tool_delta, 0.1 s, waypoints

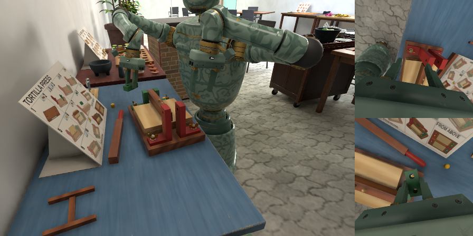R -220 334 867, -16 97 -21, -83 -1 56, 29. L 74 270 656, -18 98 -8, -90 -20 -38, 60. Base. Camera 483, -2 51 86, 100 3 0

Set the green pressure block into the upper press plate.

R500469502507499478471 L500499500 B500500500
